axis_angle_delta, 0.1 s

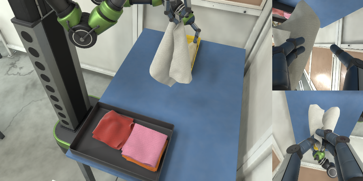R 554 -13 476, 14 13 -98, -96 -21 -17, 0, tips 0 -3 146, 12 4 146, -12 5 148. L 581 158 273, 37 -78 -50, 91 42 1, 56, tips 0 37 145, 12 -36 147, -12 -36 147. Base. Camera 689 -718 892, -25 60 -75, 92 39 0

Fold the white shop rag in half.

right position: -0.1 0.1 0.0; rotation: -0.06 0.12 0.99 0.5; gripper: 0.0; thumb: 0.0 2.4 -1.5; index: 0.0 -1.7 -0.9; middle: 0.0 -2.1 -1.1
left position: 0.3 0.0 0.0; rotation: 0.37 0.35 -0.86 0.4; gripper: 5.7; thumb: 0.0 0.0 0.0; index: 0.0 0.0 0.0; middle: 0.0 0.0 0.0
base: 0.0 0.0 0.0
